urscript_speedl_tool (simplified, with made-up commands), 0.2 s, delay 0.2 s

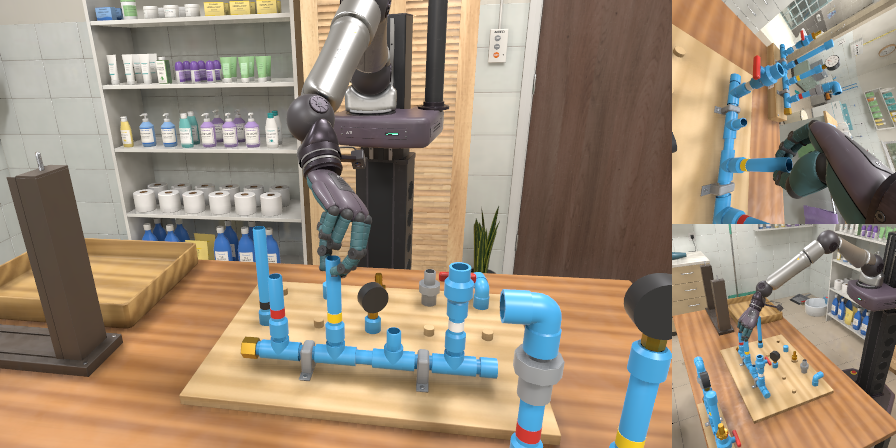R -12 300 633, -28 92 -28, 69 -2 -72, 13, tips 13 32 124, 23 60 125, 7 59 125, -10 43 56, -22 41 51. Base. Camera 1243, -1 35 94, 100 3 0

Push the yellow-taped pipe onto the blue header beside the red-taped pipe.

speedl(in_tool([-0.015, 0.007, -0.022, 0.00, 0.00, 0.00]), a=5)
rq_move(255)
set_thumb([-0.004, -0.032, 0.017])
set_index([0.002, 0.018, 0.008])
set_middle([0.002, 0.015, 0.008])
set_ring([0.000, 0.000, 0.000])
set_little([0.000, 0.000, 0.000])
set_base([0.000, 0.000, 0.00])
